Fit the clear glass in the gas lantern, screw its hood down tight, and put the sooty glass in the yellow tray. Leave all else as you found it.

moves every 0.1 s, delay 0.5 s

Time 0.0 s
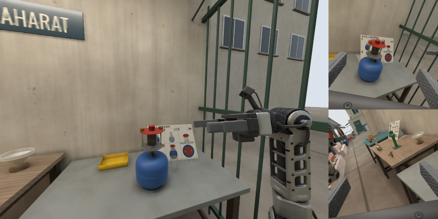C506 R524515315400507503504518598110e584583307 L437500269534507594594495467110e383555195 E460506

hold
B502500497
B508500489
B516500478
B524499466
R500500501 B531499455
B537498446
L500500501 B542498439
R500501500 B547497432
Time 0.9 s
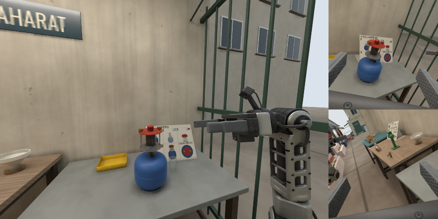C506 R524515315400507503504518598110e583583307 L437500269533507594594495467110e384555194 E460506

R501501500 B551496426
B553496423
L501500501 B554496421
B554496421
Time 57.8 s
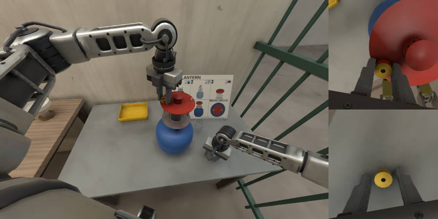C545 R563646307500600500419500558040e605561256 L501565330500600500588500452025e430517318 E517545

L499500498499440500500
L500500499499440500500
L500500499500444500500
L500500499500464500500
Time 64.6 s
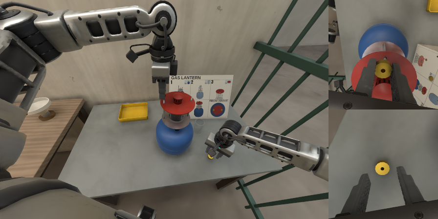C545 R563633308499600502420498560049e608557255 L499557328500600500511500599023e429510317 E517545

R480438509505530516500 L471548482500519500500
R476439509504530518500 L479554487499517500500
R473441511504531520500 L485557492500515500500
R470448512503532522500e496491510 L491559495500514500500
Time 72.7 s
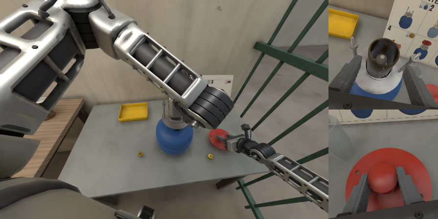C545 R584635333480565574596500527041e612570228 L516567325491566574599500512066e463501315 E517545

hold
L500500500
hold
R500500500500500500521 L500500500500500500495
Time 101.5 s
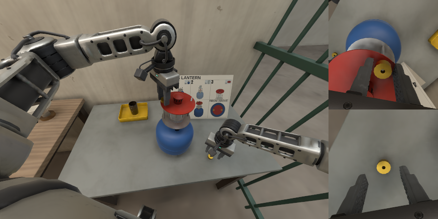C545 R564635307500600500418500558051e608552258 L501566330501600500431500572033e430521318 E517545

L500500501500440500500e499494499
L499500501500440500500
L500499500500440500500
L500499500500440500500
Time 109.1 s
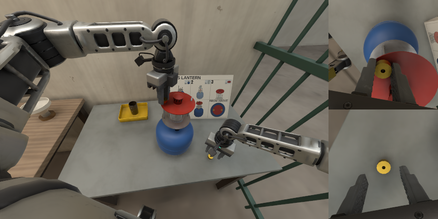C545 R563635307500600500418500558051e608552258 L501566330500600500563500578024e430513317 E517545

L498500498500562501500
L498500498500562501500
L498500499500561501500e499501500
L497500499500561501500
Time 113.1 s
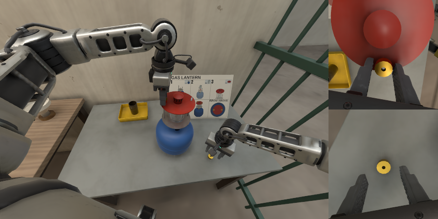C545 R564635307500600500418500558051e608552258 L501566330500600500497500400032e430518318 E517545

L500500500500440500500
L500500500500440500500
L500500500500440500500e500493499
L500500500500440500500
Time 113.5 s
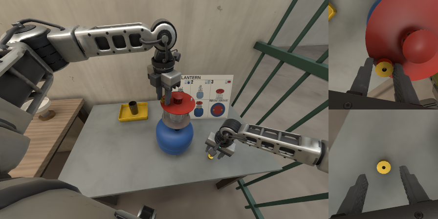C545 R564635307500600500418500558051e608552258 L501566330500600500583500444032e430515318 E517545

L500500499500440500500
L500500500500448500489
L500500500500489500500
L500500500500534500500
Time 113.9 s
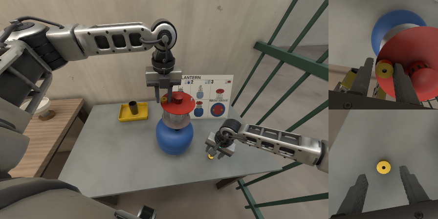C545 R564635307500600500418500558051e608552258 L501566330500600500596500529032e430514317 E517545

L500500499500556500500
L499500499500561500500
L499500499499562500494e499502500
L499500499500562501500
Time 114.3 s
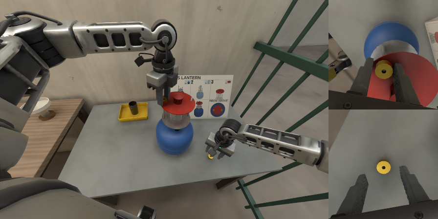C545 R564635307500600500418500558051e608552258 L501566330500600500558500581025e430513317 E517545

L498500498500561501500
L498500498500561501500
L498500499500561501500
L497500499500562501500
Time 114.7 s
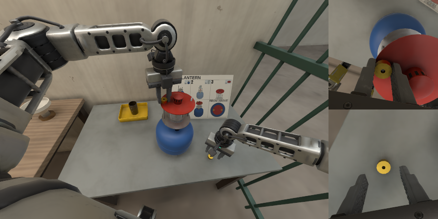C545 R563635307500600500418500558051e608552258 L501566330500600500600500505025e430514317 E517545

L497500499500562501500
L497500499500561501500e499501500
L497500500500561501500
L497500500500561501500
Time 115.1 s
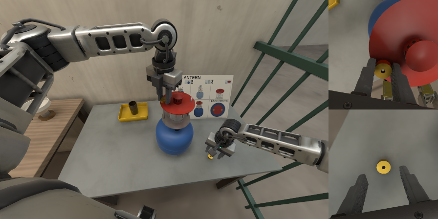C545 R563635307500600500418500558051e608552258 L501566330500600501574500433025e430516318 E517545

L497500500500561501500
L497500501500561501500
L497500501501561501500
L497500501501561501500
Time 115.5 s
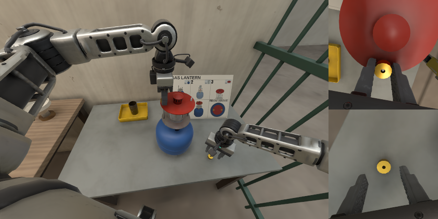C545 R563636307500600500419500558051e608552258 L501566330501600500483500401025e430518318 E517545

L497500501500562500500e500501500
L498500501500562500500
L498500501500561500500
L498500502501561500500
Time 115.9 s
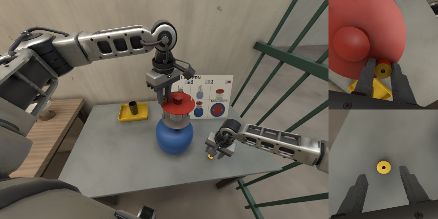C545 R563636307500600500418500558051e608552258 L501566330500600500413500451025e430520318 E517545

L499500501501561500500
L499500501500557500500
L499500501500536501500
hold
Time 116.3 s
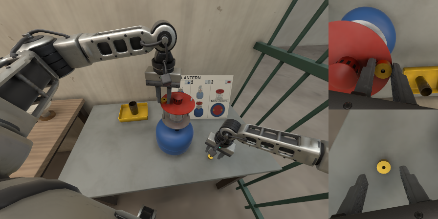C545 R563636307500600500418500558051e608552258 L501566329500600500407501538025e430521318 E517545

L500500501500502500500
hold
hold
L500500501500475500510e498494499
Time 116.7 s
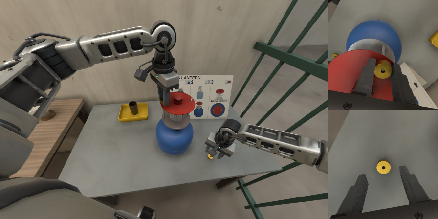C545 R563636307500600500418500558051e608552258 L501566330500600500458500591025e430522319 E517545

L500500501500450500507
L500500501500440500500
L500500499500440500500
L500500499500440500500
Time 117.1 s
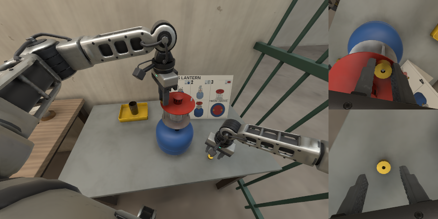C545 R564636307500600500418500558051e608552258 L501566330500600500460500592025e430522319 E517545

L500500500500439500500
L500500500500439500500
L500500500500440500500
L500500500500440500500e498494499
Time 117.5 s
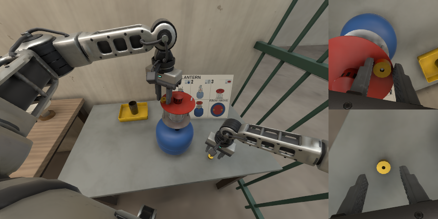C545 R563635307500600500418500558051e608552258 L501566330500600500406500535032e430520318 E517545

L500500500500440500500
L500500500500440500500
L500500500500440500500
L500500500500440500500
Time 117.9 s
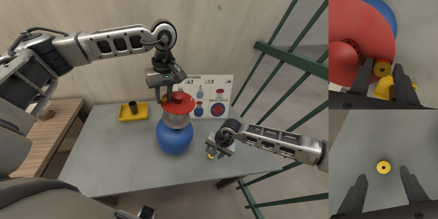C545 R564635307500600500418500558051e608552258 L501566330500600500414500449032e430519318 E517545

L500500500500440500500
L500500500500440500500
L500500500500440500500
L500500500500440500500e499493499
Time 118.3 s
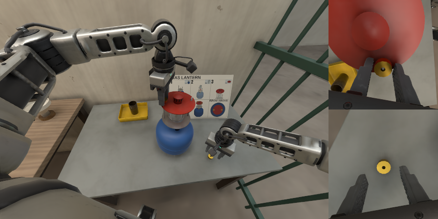C545 R564635307500600500418500558051e608552258 L501566330500600500485500401032e430517318 E517545

L500500500500440500500
L500499500500440500500
L500500500500440500500
L500500500500440500500
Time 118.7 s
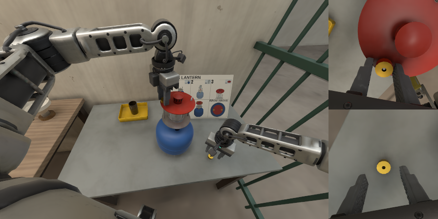C545 R564635307500600500418500558051e608552258 L501566330500600500559500419032e430517318 E517545

L500500500500440500500
L500500500500439500500
L500500500500439500500e501493499
L500500500500440500500
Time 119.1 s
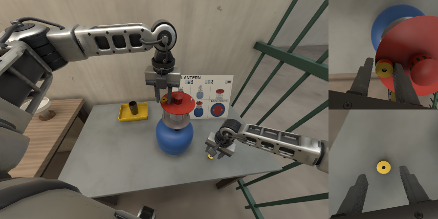C545 R564635307500600500418500558051e608552258 L501566330500600500600500506032e430515318 E517545

L500500500500448500486
L500500500500488500500
L500500500499531500500
L500500500499552500500
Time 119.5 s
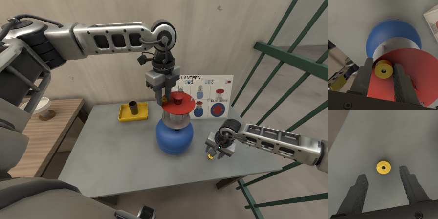C545 R564635307500600500418500558051e608552258 L501566330500600500557500582032e430513317 E517545

L500500499500556500500
L499500499500557500490e500501500
L499500499500557500500
L499500499500557500500
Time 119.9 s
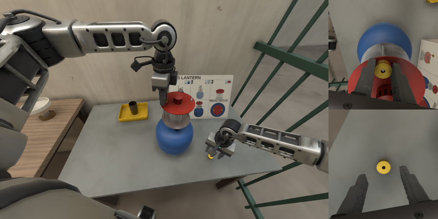C545 R564635307500600500418500558051e608552258 L501566330500600500530500595025e430512317 E517545

L499500499500557500500
L499500499500556500500
R500501500500500500489 L498500499500556500500
R500507500 L498500499500557500500
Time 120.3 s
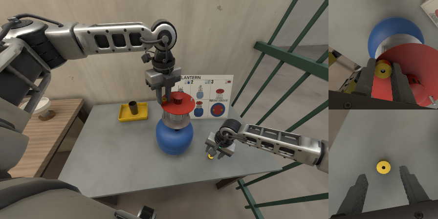C545 R563635307500600500418500558051e608552258 L501566330500600500595500532025e430514317 E517545

R499514500 L498500499500557500500e499501500
R499518500 L497500499500556500500
R500518501 L497500499500556500500
R500517500 L497500499500557500500
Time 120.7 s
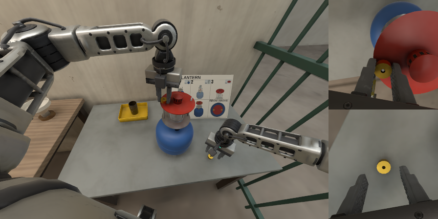C545 R563635307500600500418500558050e608552258 L501566330500600500592500461025e430515318 E517545

R499513500 L497500500500557501500
R500507500 L497500500500556501500
R500502500500500500478 L497500500501556500500
L497500501501556500500e497500499
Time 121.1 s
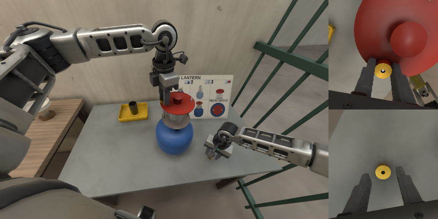C545 R563643307500600499418500558040e606555259 L501566330500600500523500403025e430517318 E517545

R499500500 L497500501500553501500
L497500501500533501500
L497500501501512501500
hold
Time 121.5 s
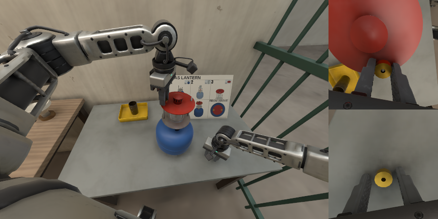C545 R564646307500600500418500558040e604557259 L501566330500600500452500413025e430519318 E517545

R500500500501500500490
hold
hold
hold
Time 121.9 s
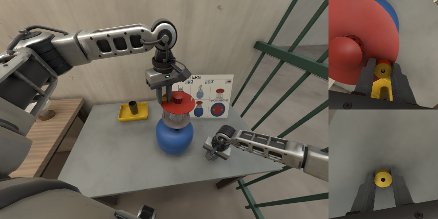C545 R563646307500600500418500558025e605557259 L501566329500600500410500456025e430519318 E517545

L498500501500513500500
L498500501500526500500
L498500501500531500500
L498500501500532500500
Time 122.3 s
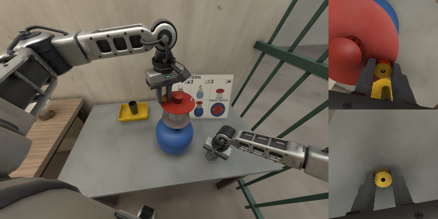C545 R563646307500600501418500558025e605557259 L501566329500600500410500457025e430519318 E517545

L498500501500532500500
L498500501500533500500
L498500501500533500500
L498500501500533500500
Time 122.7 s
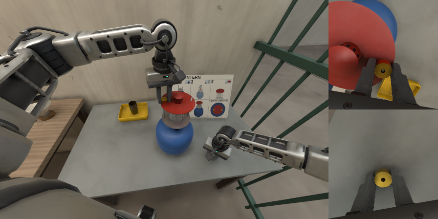C545 R563646307500600500418500558025e605557259 L501566329500600500401500486025e430519318 E517545

L498500500501533501500e500498500
L498500500501533501500
L499500501500533500500
L499500501500531500500
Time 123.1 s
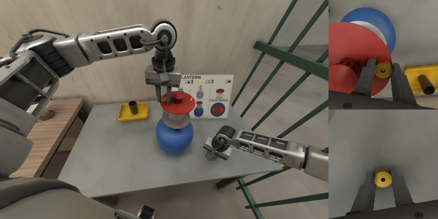C545 R563646307500600500418500558025e605557259 L501566330501600500405501532025e430520318 E517545

L499500501500520500500
L499500501500509500500
hold
hold
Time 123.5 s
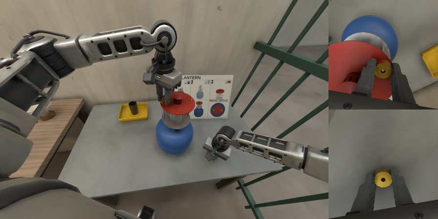C545 R564646307500600500418500558025e605557259 L501566330500600500427500568024e430521318 E517545

L499500500500501501512
hold
hold
hold
